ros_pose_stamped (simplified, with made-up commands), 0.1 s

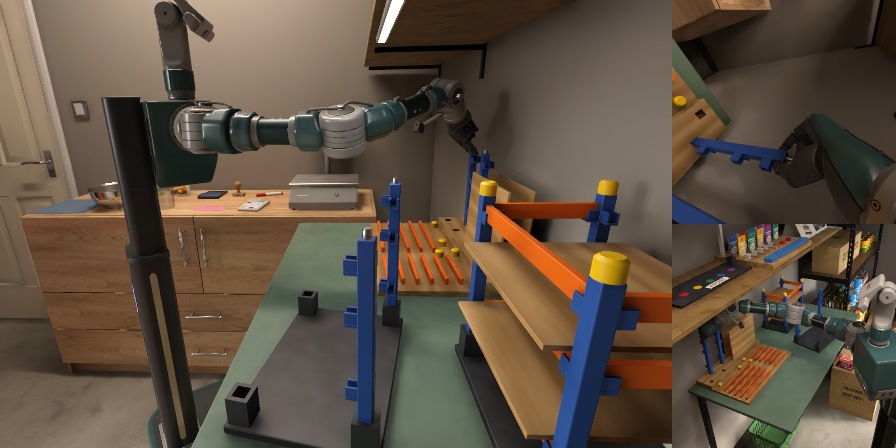R 762 -394 258, 53 -36 -77, 56 83 0, 4, tips 14 33 124, 16 59 125, 7 45 63, -10 42 56, -22 41 51. Base. Camera -150 -1105 400, 50 81 -31, 85 -53 -2
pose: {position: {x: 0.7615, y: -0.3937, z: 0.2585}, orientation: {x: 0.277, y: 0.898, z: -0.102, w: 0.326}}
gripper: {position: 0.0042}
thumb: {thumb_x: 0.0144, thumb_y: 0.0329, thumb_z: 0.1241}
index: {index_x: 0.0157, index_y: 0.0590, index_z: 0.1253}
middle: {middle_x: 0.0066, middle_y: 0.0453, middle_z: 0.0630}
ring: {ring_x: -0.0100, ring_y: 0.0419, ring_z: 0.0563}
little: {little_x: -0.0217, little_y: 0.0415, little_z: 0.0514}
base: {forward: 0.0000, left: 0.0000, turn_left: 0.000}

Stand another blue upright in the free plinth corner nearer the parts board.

pose: {position: {x: 0.7614, y: -0.3932, z: 0.2565}, orientation: {x: 0.276, y: 0.900, z: -0.104, w: 0.322}}
gripper: {position: 0.0000}
thumb: {thumb_x: 0.0195, thumb_y: 0.0666, thumb_z: 0.1081}
index: {index_x: 0.0229, index_y: 0.0261, index_z: 0.1076}
middle: {middle_x: 0.0065, middle_y: 0.0447, middle_z: 0.0635}
ring: {ring_x: -0.0104, ring_y: 0.0414, ring_z: 0.0568}
little: {little_x: -0.0212, little_y: 0.0410, little_z: 0.0517}
